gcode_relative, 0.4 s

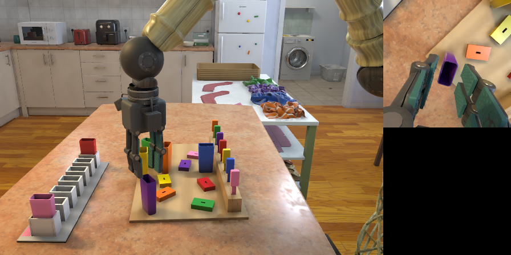R 750 -443 128, 1 0 -100, -99 13 -1, 36. Base. Camera 1112 126 454, -62 -71 -34, -76 66 1

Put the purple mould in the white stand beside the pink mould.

G91 G1 X-4.1 Y0.3 Z0.0 A0.3 B0.2 C-1.1 S35.8
